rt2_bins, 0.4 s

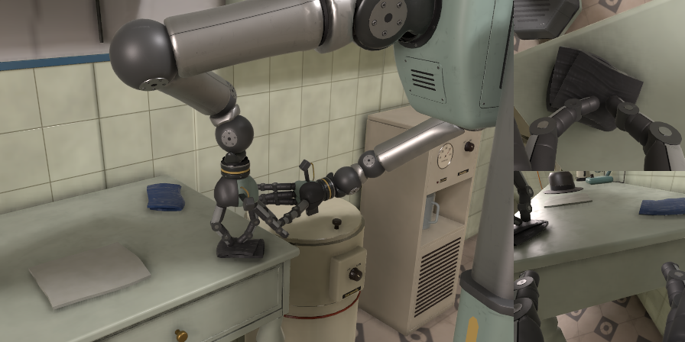R 455 234 856, -6 98 -17, 100 6 0, 126, tips 0 -75 145, 23 100 131, 0 74 147, -23 103 129. L 291 382 881, 0 -1 -100, 12 99 -1, 6, tips 0 16 145, 23 -99 132, 0 -7 145, -23 -100 131. Camera -634 701 1393, 87 -34 -34, -37 -93 0

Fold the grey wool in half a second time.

0 128 128 128 128 128 128 0 128 128 128 128 128 128 128 128 128 128 128 128 127 128 128 129 128 120 241 128 128 128 128 128 128 128 128 128 128 128 128
